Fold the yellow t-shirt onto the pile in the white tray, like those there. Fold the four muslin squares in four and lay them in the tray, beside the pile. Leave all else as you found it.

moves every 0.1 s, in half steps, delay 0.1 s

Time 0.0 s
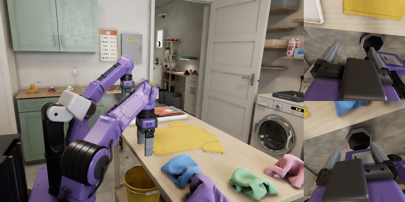C515 R493597432500600500531500405094e460568360 L464579534500600500531500405094e423568475

hold
R500498500 L500498500
R500492500e500492500 L500492500e500492500
R500482500e500482500 L500482500e500482500
R500472500e500470500 L500470500e501470498
R500460500e500460500 L501460498e501460498
R500450500e500452500 L501450498e500452500
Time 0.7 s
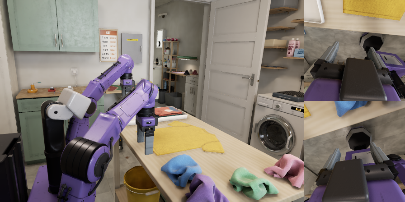C515 R493595432500600500531500405094e460566360 L464576534500600500531500405094e423566475

R500440500e499446502 L500440500e500448506
R500432500e501444504 L500430500e494444511
R500432500e501442503 L500432500e495442509
R500436500e502440501 L500434500e496440505
R498438499e500440500 L500436500e497440501
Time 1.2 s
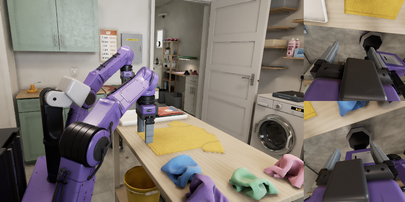C515 R493583432500600500531500405094e460556360 L464565533500600500531500405094e423556477

R501438498e500440500 L500438500e500440500
R501440498e500440500 L500438500e501440498
R500436500e500440500 L500436500e498440499
R500436500e500440500 L500434500e497440501
R500436500e499440502 L500434500e497440501
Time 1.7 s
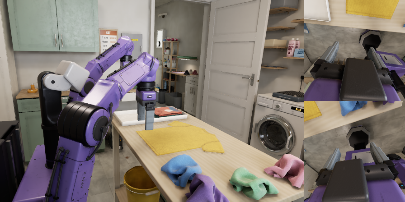C515 R493569432500600500531500405094e460541360 L464551533500600500531500405094e422541477

R498438499e500440500 L500436500e500440500
R500438500e500440500 L500436500e500440500
R500438500e500440500 L500436500e500440500
R500438500e500440500 L500436500e500440500
R500438500e500440500 L500436500e500440500
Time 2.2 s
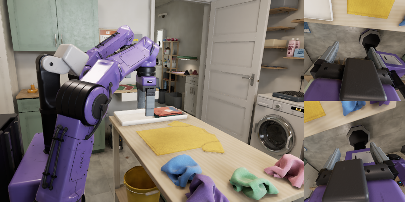C515 R493557432500600500531500405094e460528360 L464538533501600500531500405094e422528477

R500438500e500440500 L500438500e501440498
R500440500e500440500 L500438500e503440499
R500438500e500440500 L500436500e501440498
R501440498e498440499 L500438500e503440499
R499436497e500440500 L500436500e500440500
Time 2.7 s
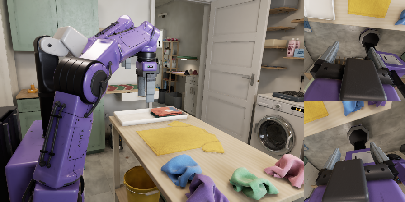C515 R493544432500600500531500405094e460516360 L464526534501600500531500405094e422516477

R498438499e498440499 L500438500e500440500
R500438500e500440500 L501438498e500440500
R500438500e500440500 L500438500e500440500
R500440500e500440500 L500438500e501440498
R500442500e501440498 L500440500e505440498
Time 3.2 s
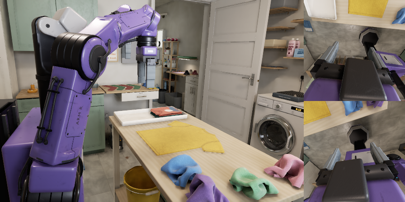C515 R493532432500600500531500405094e460503360 L464513534500600500531500405094e422503477

R500450500e499440496 L500448500e505440491
R501458498e499446496 L501458498e504446489
R501468498e499460497 L500470500e503460492
Re499476497 L500480500e501476496
hold
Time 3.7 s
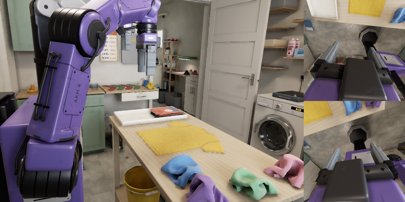C515 R493523432500600500531500405094e460495360 L464505533500600500531500405094e423495475

hold
hold
R500498500
hold
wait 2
B500500504
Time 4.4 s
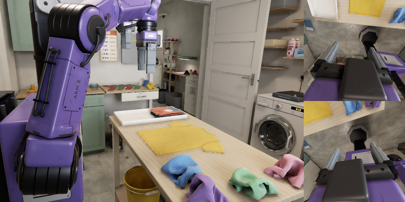C515 R493522432500600500531500405094e460493360 L464504534500600500531500405094e423493475

B500500511
B500500520
L497500501 B500500528
B500500536
R497498501 L496500501 B500500544
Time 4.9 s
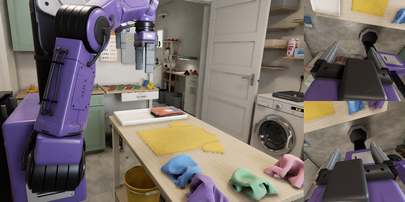C515 R490522439500600500538500408094e463493364 L453504537500600500539500408094e417493476

B500500551
B500500557
B500500562
B500500568
R499500502 B500500573
